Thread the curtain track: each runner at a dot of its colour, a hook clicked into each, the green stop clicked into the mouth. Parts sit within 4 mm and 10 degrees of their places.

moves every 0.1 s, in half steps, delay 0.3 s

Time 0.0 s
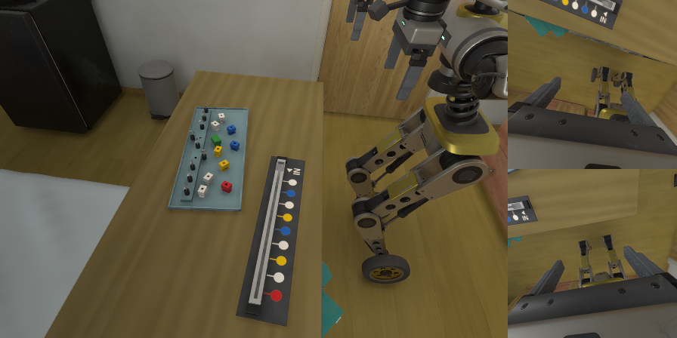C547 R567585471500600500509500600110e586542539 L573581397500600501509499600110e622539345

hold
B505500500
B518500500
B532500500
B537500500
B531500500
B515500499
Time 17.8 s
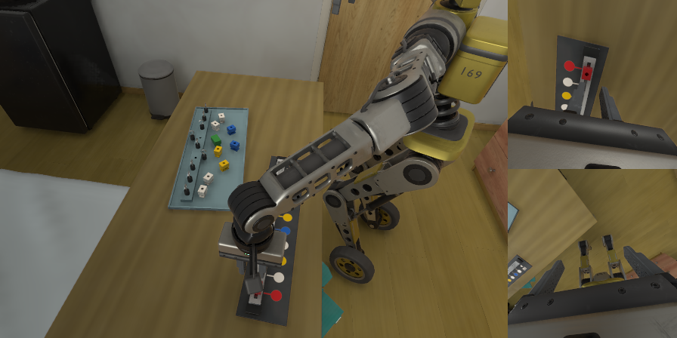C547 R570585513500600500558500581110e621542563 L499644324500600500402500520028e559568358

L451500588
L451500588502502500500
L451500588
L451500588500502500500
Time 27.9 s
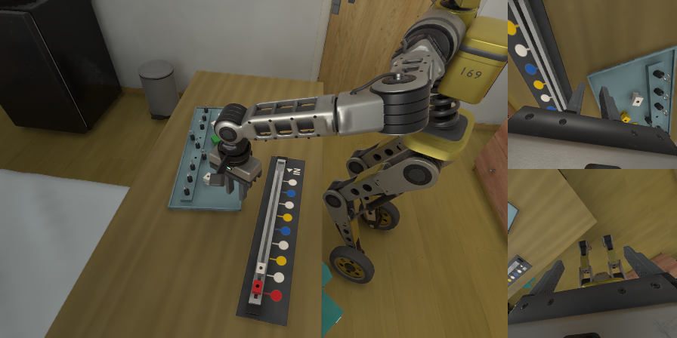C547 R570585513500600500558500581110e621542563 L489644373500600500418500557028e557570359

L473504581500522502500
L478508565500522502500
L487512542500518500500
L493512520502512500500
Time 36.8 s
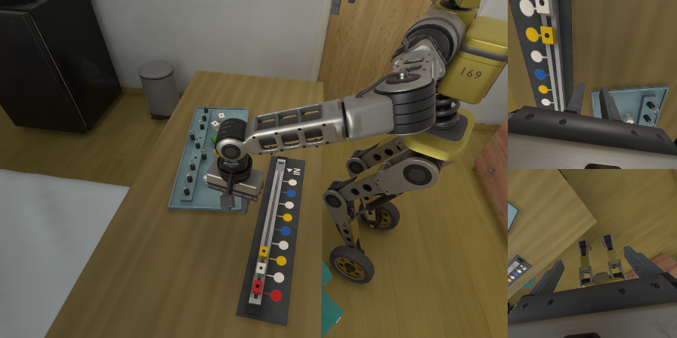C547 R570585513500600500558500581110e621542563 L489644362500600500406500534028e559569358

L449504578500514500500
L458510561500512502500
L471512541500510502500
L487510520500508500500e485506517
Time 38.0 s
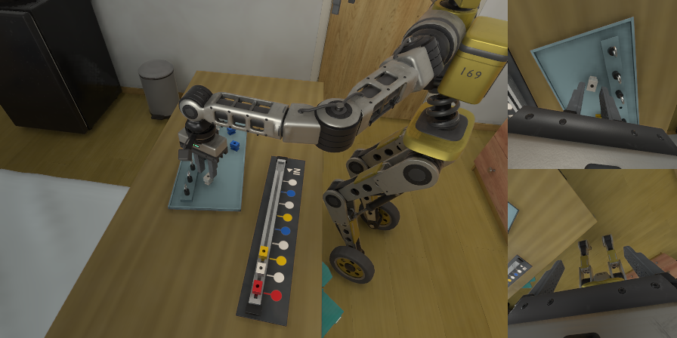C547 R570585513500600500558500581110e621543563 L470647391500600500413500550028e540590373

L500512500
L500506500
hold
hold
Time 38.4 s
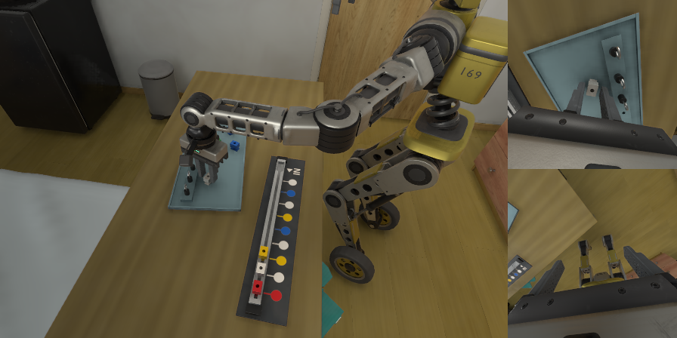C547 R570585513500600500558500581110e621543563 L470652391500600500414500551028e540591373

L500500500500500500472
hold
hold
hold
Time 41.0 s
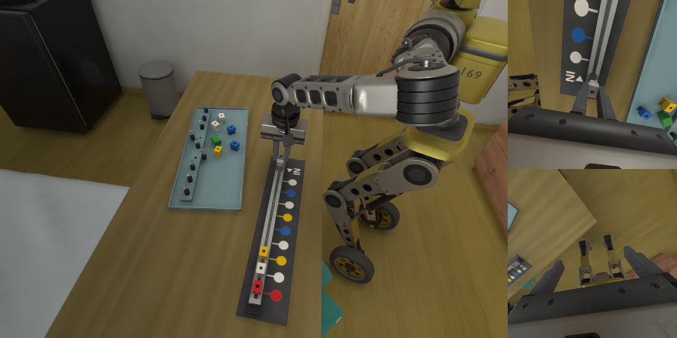C547 R570585513500600500558500581110e621543563 L519646404500600500402500520017e566562357

hold
hold
L500508500
L500518502
L500520502
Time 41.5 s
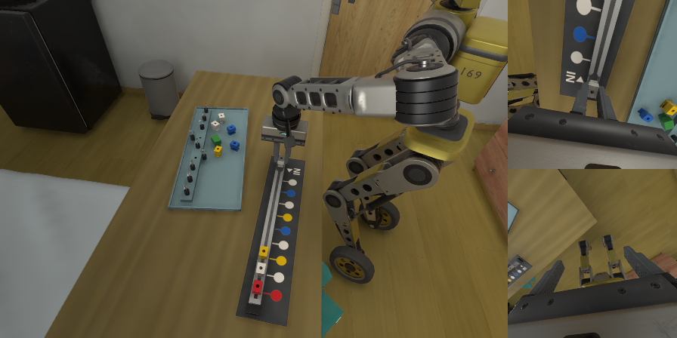C547 R570585513500600500558500581110e621543563 L520647404500600500402500519017e565562357

L500514500
L500510500
L500506498
L498502490
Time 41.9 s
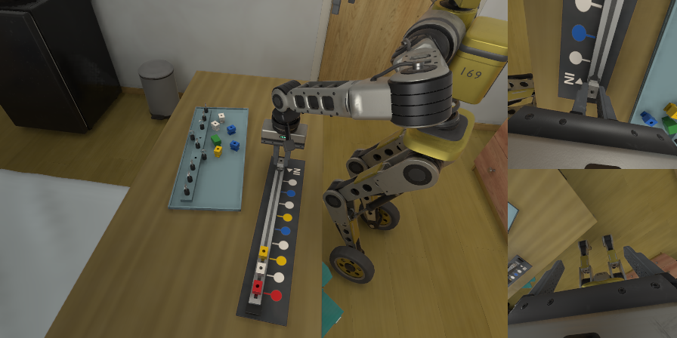C547 R570585513500600500558500581110e621543563 L520651404500600500402500519017e564563357

L495500478
L493500460
L488500440
L485500422
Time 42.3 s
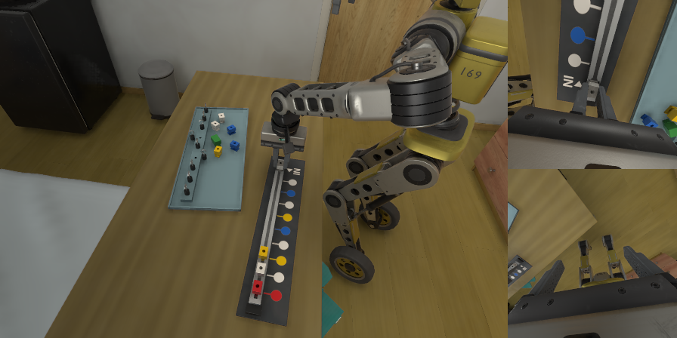C547 R570585513500600500558500581110e621543563 L519652403500600500402500519017e564563357

L485500414
L483500413
L483500411498500500500
L483500411
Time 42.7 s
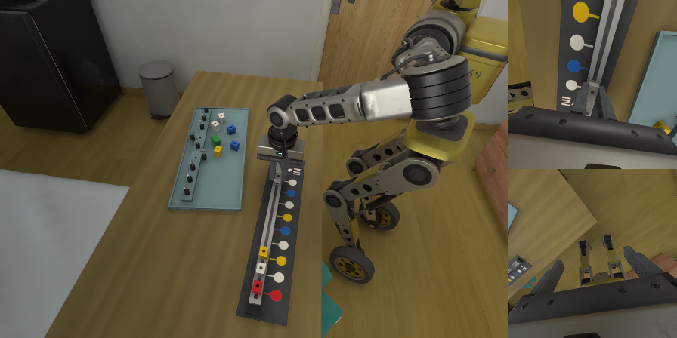C547 R570585513500600500558500581110e621543563 L517652389500600501402500519017e568559356

L483498411e510508494
L483498411e508514492
L483500415
L485502422
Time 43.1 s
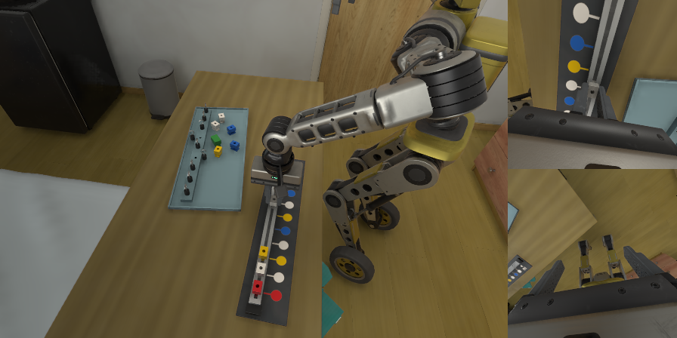C547 R570585513500600500558500581110e621543563 L513652369500600500402500519017e572558356

L488500432
L490500452
L493500472
L498500488
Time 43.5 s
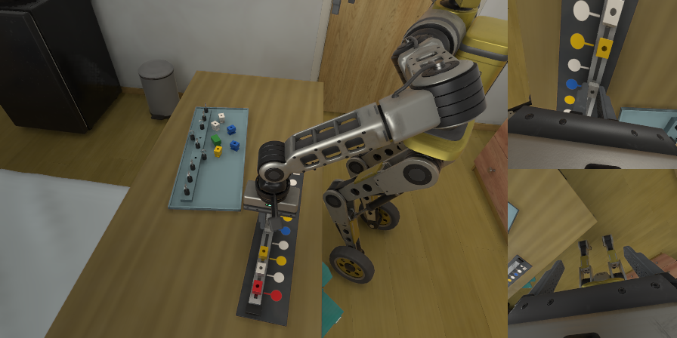C547 R570585513500600500558500581110e621542563 L510652351500600500402500519017e573561354

hold
hold
L500500500500500500511
hold
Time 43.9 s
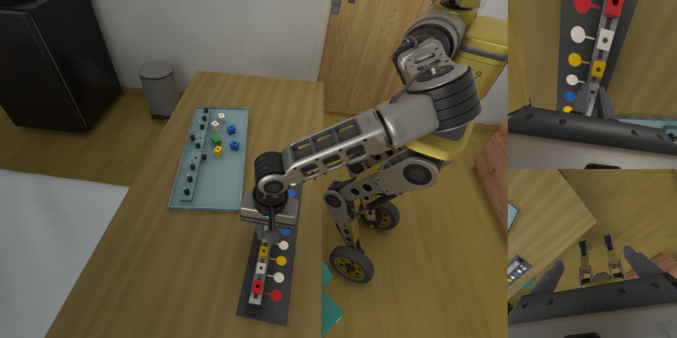C547 R570585513500600500558500581110e621542563 L508651346500600500402500519017e572562354

hold
L500500500
L500498500
L500488500
L500476502500498500500
L496466510500490500500
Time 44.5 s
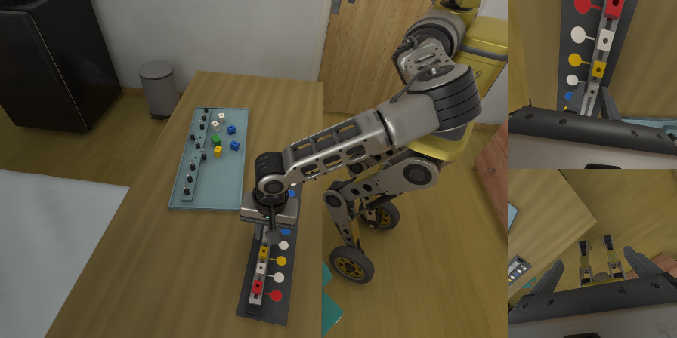C547 R570585513500600500558500581110e621542563 L508651346500600500402500519028e572562354

L493466524500482500500
L487478544500474500500
L482492567500466500500
L477500583500464500500
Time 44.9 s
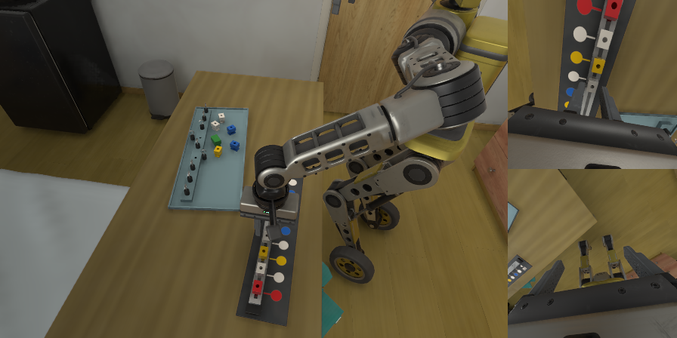C547 R570585513500600500558500581110e621542563 L508647347500600500401500516028e573560354

L473502591500464500500
L473500595502462500500
L473500595502462500500e466524507
L473500593500464500500e462536507
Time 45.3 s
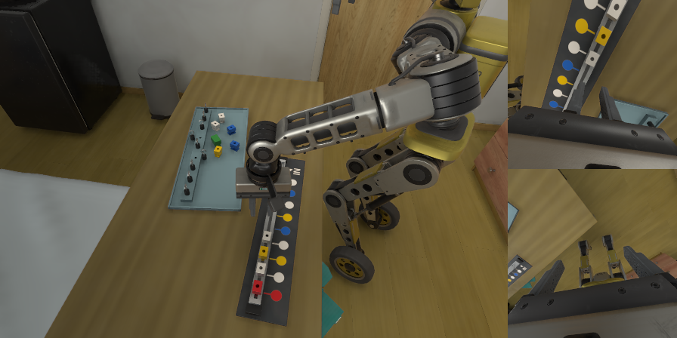C547 R570585513500600500558500581110e621542563 L504644360500600499400500492028e570559356

L473500593500464500500
L473500595500462500500
L473500595500462502500
L473500593500462502500
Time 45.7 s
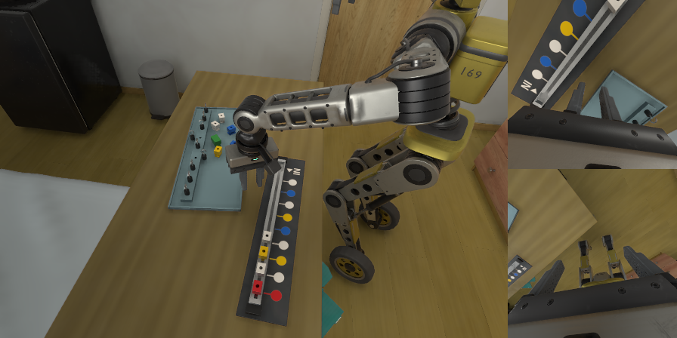C547 R570585513500600500558500581110e621542563 L498644381500600500406500466028e562564358

L473500593500462500500
L473500593502464500500
L475502589502464502500
L480508573500462502500
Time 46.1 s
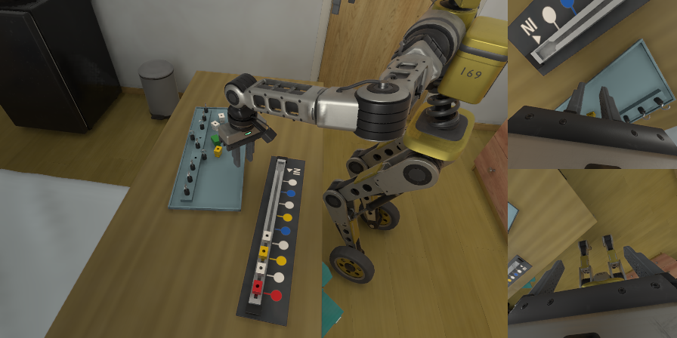C547 R570585513500600500558500581110e621542563 L493644401500600500419500441028e552576362

L486512554500464500500
L491512532500474500500
L494510514500484500500
L498506504500492500500
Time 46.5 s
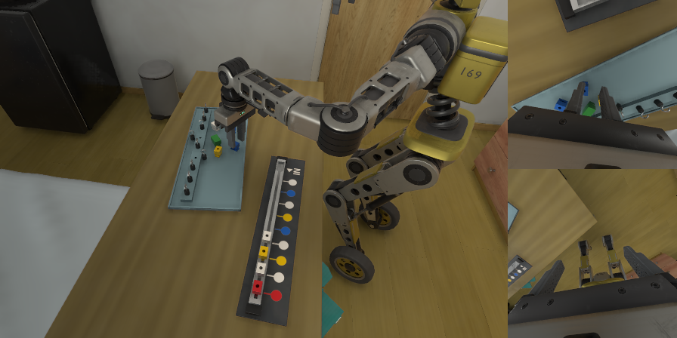C547 R570585513500600500558500581110e621542563 L488645420500600500439500421028e541592371

hold
hold
L500512498500502500500
L500524498
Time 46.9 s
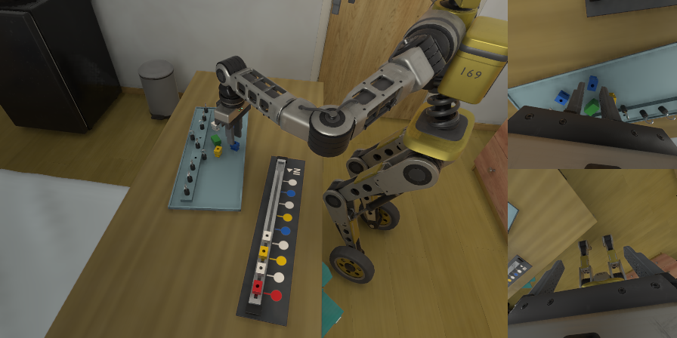C547 R570585513500600500558500581110e621542563 L486647424500600500451500413028e539596375

L500526500500502500500
L500520500
L500512500
L500506500
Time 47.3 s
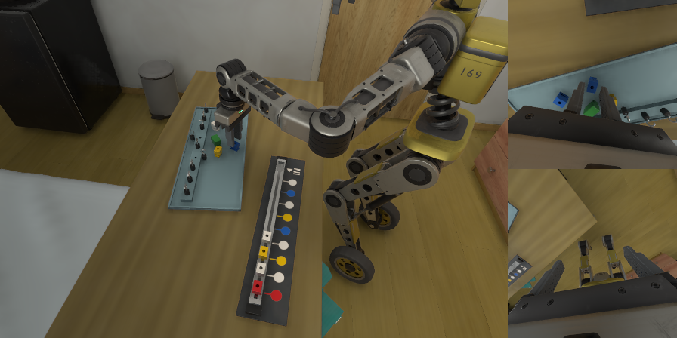C547 R570585513500600500558500581110e621542563 L486649424500600500450500413028e539597375

L500504500
hold
hold
L500498500500500500472
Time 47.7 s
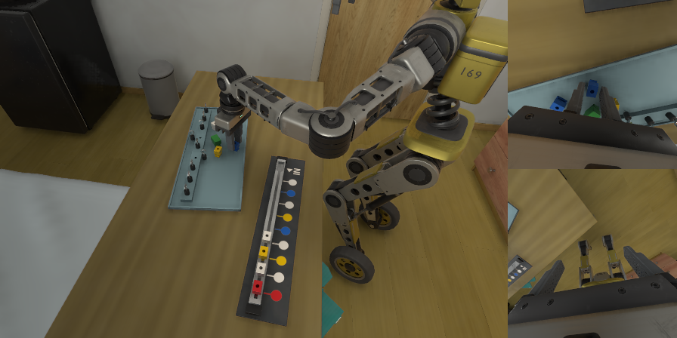C547 R570585513500600500558500581110e621542563 L486652424500600500449500414028e539597375

hold
hold
L500500500
hold
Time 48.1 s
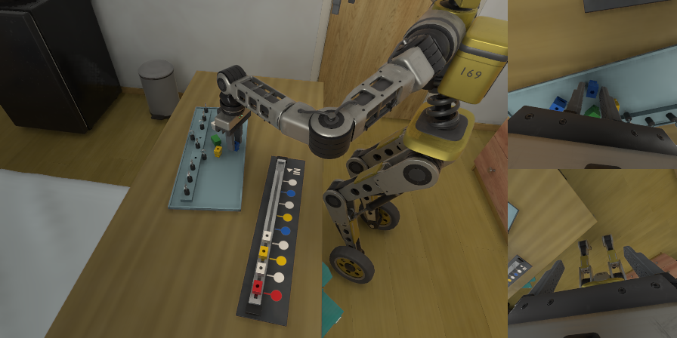C547 R570585513500600500558500581110e621542563 L486652424500600500449500414017e539597375

hold
L500488500
L502474500500502500500
L506462498500510500500
L510460494500518500500
L520474487500528500500
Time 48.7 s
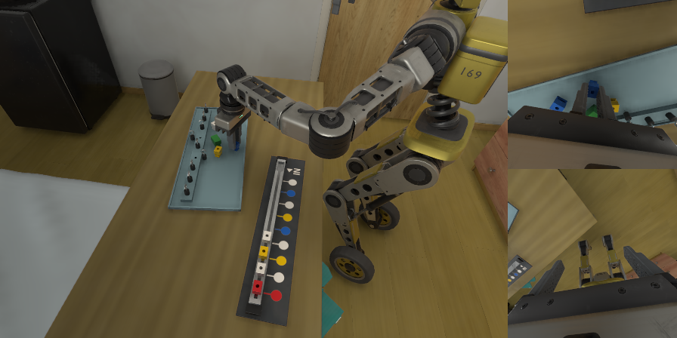C547 R570585513500600500558500581110e621542563 L486651424500600500449500414017e539597375

L531490481500534500500
L539498477500536500500
L541500475500538498500
L541500475500538498500
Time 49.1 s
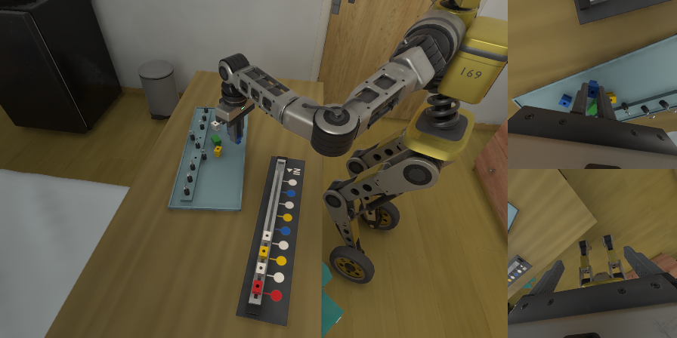C547 R570585513500600500558500581110e621542563 L489644423500600500438500421017e540593372

L543500475500536500500
L543500475500536500500
L543500475500538498500
L543500475500538498500
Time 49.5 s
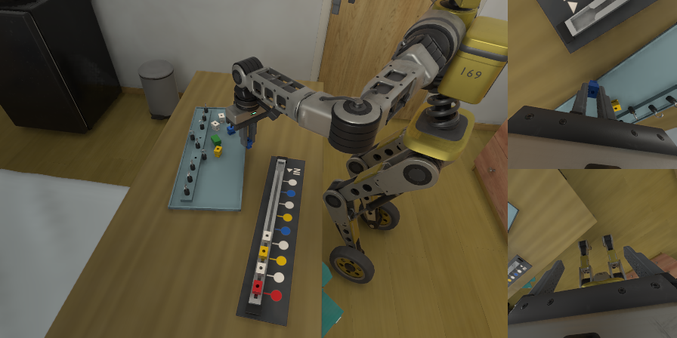C547 R570585513500600500558500581110e621543563 L497644418500600500419500441017e547583365

L543500475500536500500
L541500473500536500500e538456487
L541500475500536500500
L539502477500536498500
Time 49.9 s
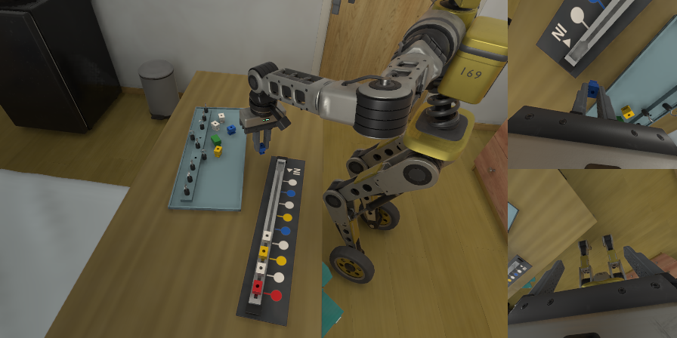C547 R570585513500600500558500581110e621543563 L507644412500600500406500467017e554571361

L533504479500536498500
L524508485500536500500
L514514492500534500500
L506514496500524500500
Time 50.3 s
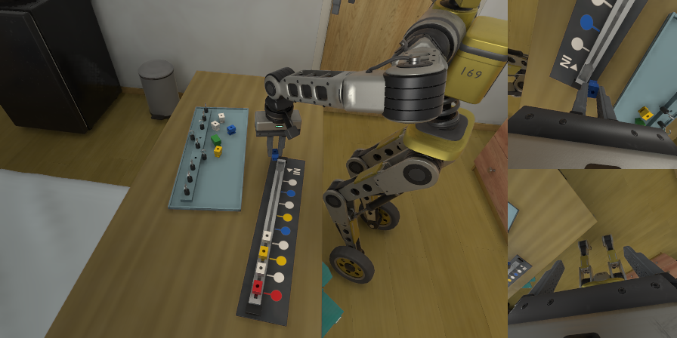C547 R570585513500600500558500581110e621542563 L516644406500600500400500493017e562561358

L502510498500510500500
L500506500
L500502502500500500500
hold
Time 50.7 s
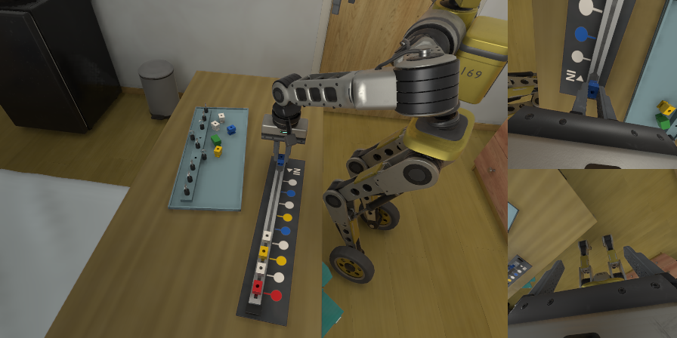C547 R570585513500600500558500581110e621542563 L519647404500600500401500517017e565559358

hold
L500510500
L500518500
L500520500
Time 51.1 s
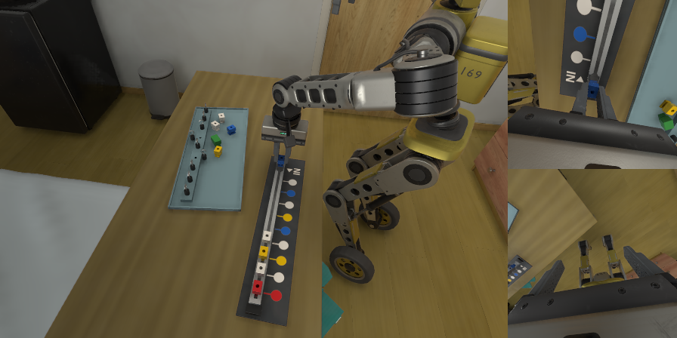C547 R570585513500600500558500581110e621542563 L520647404500600500402500518017e564559358

L500514498
L500510498
hold
L498502492
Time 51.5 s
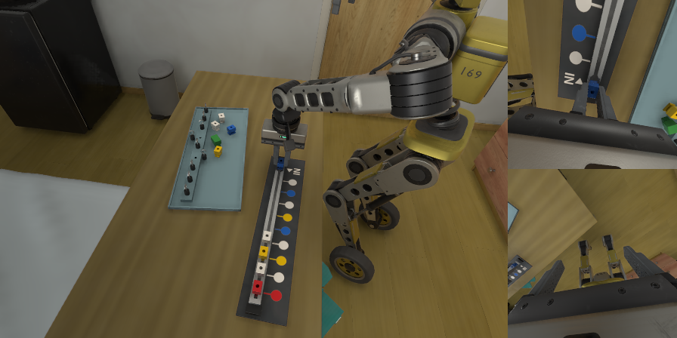C547 R570585513500600500558500581110e621542563 L520651404500600500402500518017e563560358

L495500478
L493500458
L490500440
L486500424
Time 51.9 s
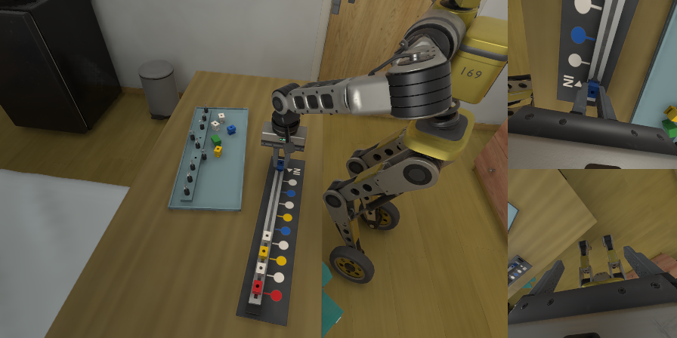C547 R570585513500600500558500581110e621542563 L519652403500600500402500518017e563561358

L483500415
L483500411
L483500411e518502493
L483500411e516508491
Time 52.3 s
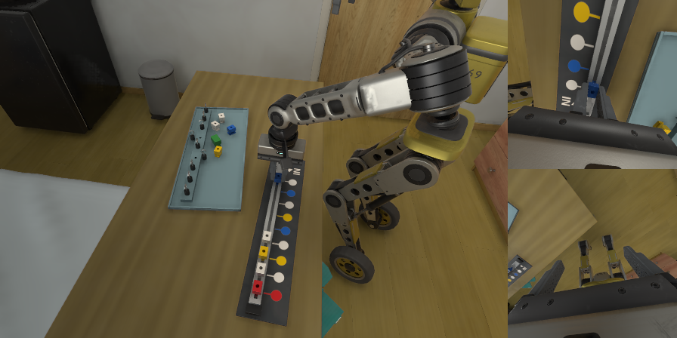C547 R570585513500600500558500581110e621542563 L517652389500600500402500518017e567557358

L483498413
L485498420
L488500432
L490502452
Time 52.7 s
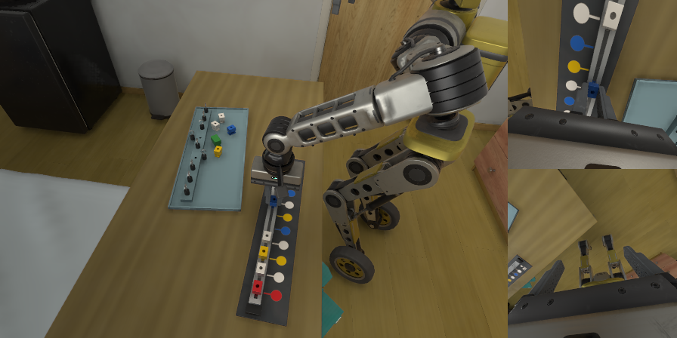C547 R570585513500600500558500581110e621543563 L513651369500600500402500518017e571556357

L495500472
L498500488
L500500496
hold
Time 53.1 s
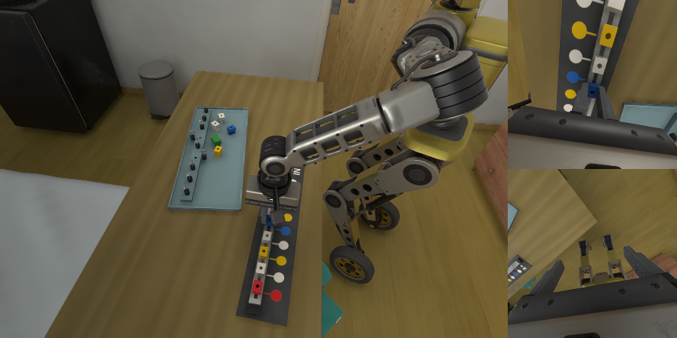C547 R570585513500600500558500581110e621542563 L510651356499600500402499518017e572558356

L500500500
L500500500500502500511
hold
hold
hold
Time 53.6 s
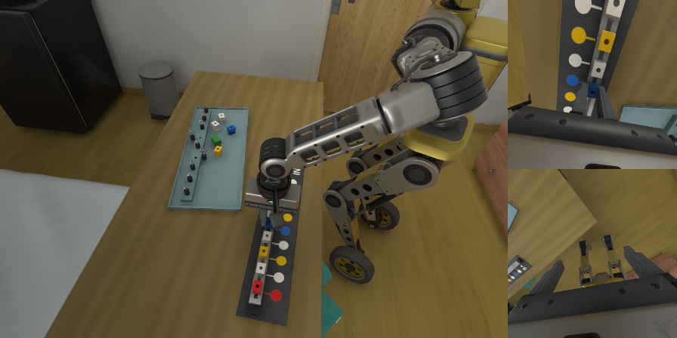C547 R570585513500600500558500581110e621542563 L510651355499600500402499518018e572558356

L500498500
L500488500
L498474502
L494466510
L489466520
L475478541500502500500
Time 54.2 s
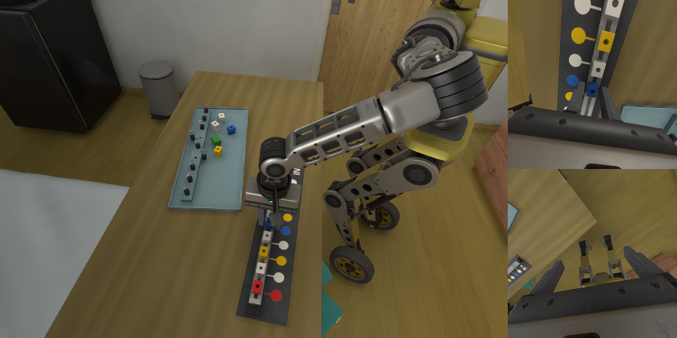C547 R570585513500600500558500581110e621542563 L510650355500600500402500519028e572558356

L464494561500504498500
L457500577500504498500
L451500584500504500500
L451500586
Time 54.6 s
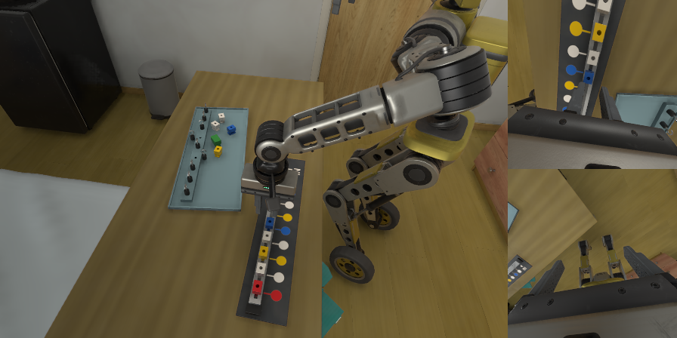C547 R570585513500600500558500581110e621542563 L507644360499600500402499519028e572556356

L451500586500504502500
L451500586
L451500586500504500500
L449500586
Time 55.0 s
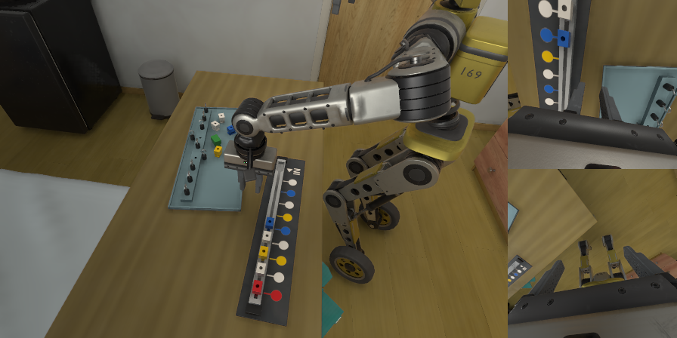C547 R570585513500600500558500581110e621542563 L497644378500600500403500522028e562563358

L449502586500504500500
L451502586
L453502582500504502500e446570562
L460506569500504502500e458548557
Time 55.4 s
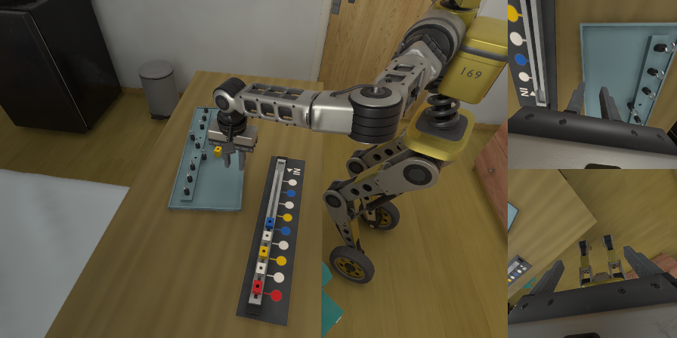C547 R570585513500600500558500581110e621542563 L487644397500600500403500525028e549579363

L472510551e468532547
L485514529500502500500
L492510512
hold
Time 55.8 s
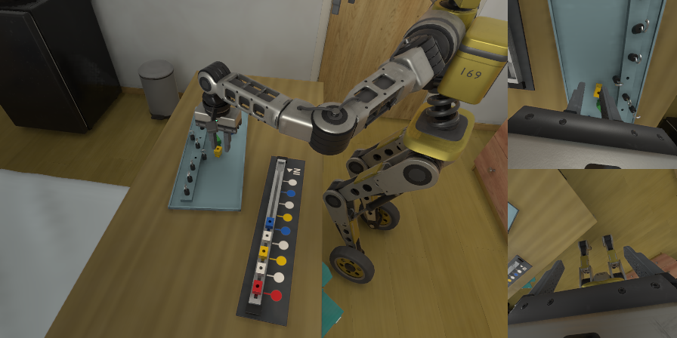C547 R570585513500600500558500581110e621543563 L477644414500600500404500528028e538595376

hold
L500502500
hold
L500502500
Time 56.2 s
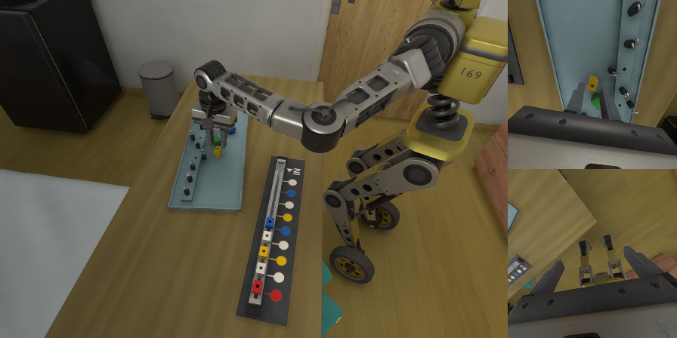C547 R570585513500600500558500581110e621543563 L474647418500600500404500529028e535598380

L500512500
L500524500500502500500
L500526500
L500520500
L500512500
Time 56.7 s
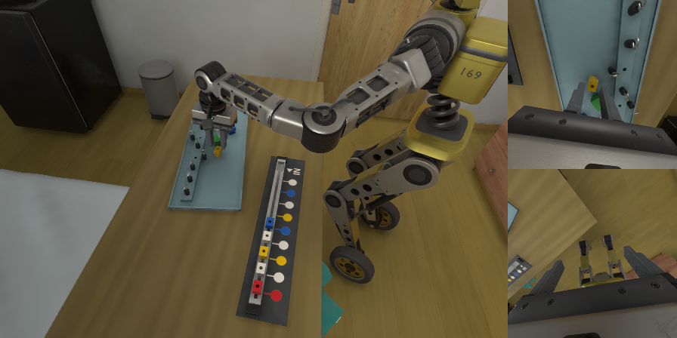C547 R570585513500600500558500581110e621543563 L474648418500600500404500529028e535598380

L500506500
hold
hold
L500500500500500500472
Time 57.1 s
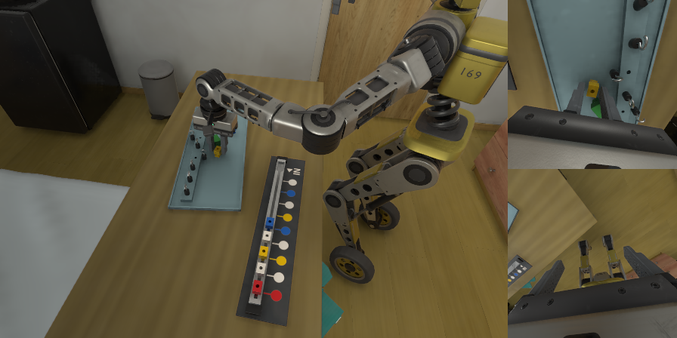C547 R570585513500600500558500581110e621543563 L474652418500600500404500529028e536599380

hold
hold
hold
hold
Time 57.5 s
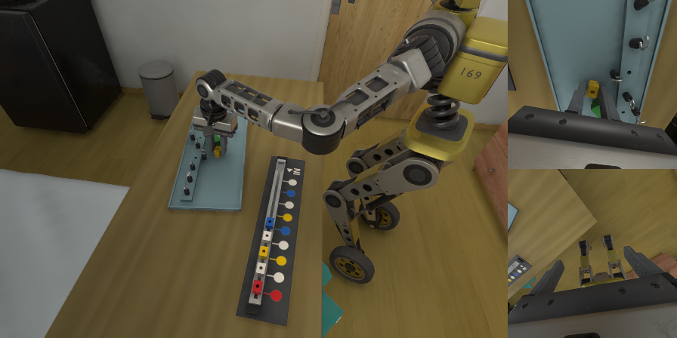C547 R570585513500600500558500581110e621543563 L474652418500600500404500529017e536599380

hold
L500488500
L502474500
L512462496500498500500
L526460491500496500500
L548472484500496500500
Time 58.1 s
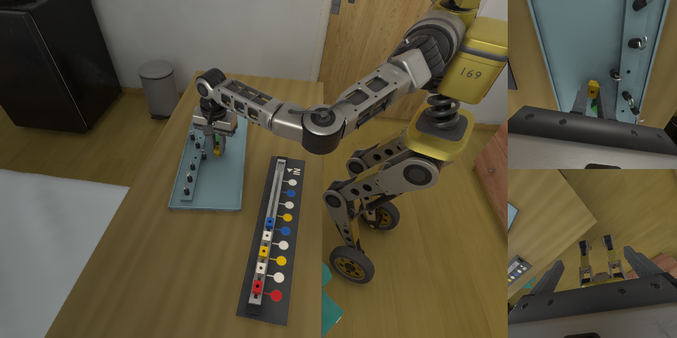C547 R570585513500600500558500581110e621543563 L474651418500600500404500529017e536599380

L569490478500496500500
L587498473502496500500
L597500471502496498500
L603500471500494498500
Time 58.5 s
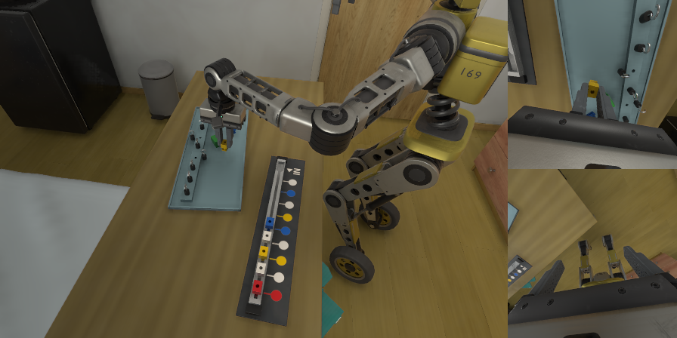C547 R570585513500600500558500581110e621543563 L482644415499600499404499527017e539594374

L601502471500494498500
L593502473502494498500
L581504475502494498500
L559510482
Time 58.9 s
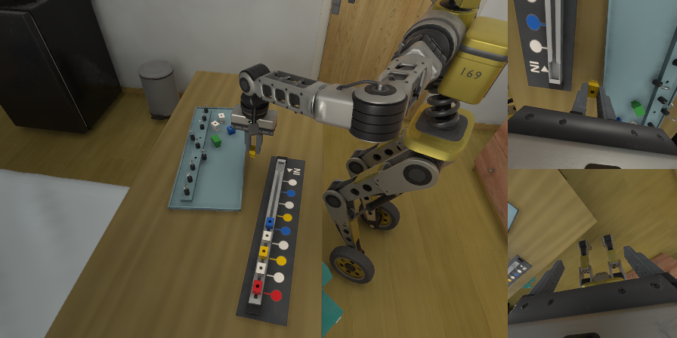C547 R570585513500600500558500581110e621543563 L503644409499600499403499523017e552575362

L536514489500496500500
L516514495
L504510498
L500506500
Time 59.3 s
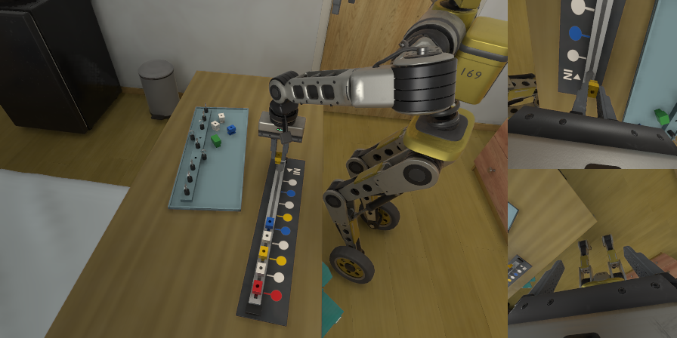C547 R570585513500600500558500581110e621543563 L518645404500600500402500520017e564559359

hold
hold
hold
L500510500
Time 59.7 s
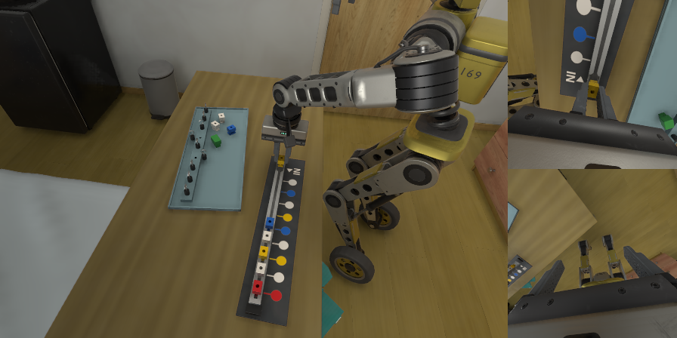C547 R570585513500600500558500581110e621543563 L520647404500600500402500519017e564558359

L500520500
L500520500
L498514500
L500508500
L500504498
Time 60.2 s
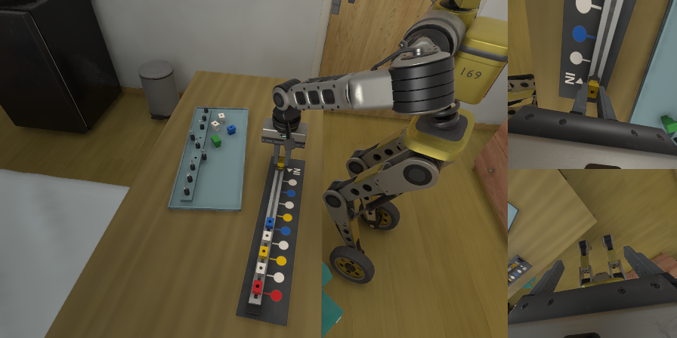C547 R570585513500600500558500581110e621543563 L520650404500600500402500519017e563559359

L498502490
L495500478
L493500460
L488500440
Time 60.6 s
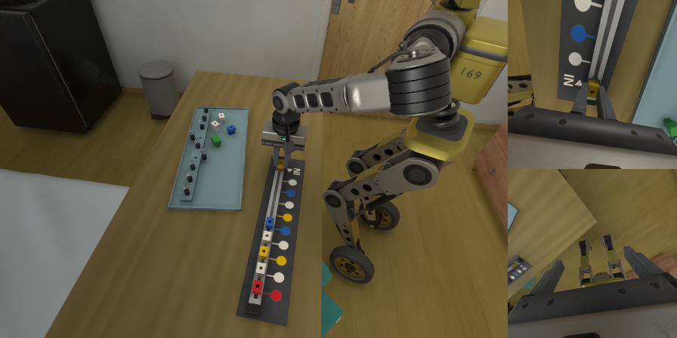C547 R570585513500600500558500581110e621543563 L520652404500600500402500519017e562560359

L485500422
L483500415e526490493
L483500411
L483500413
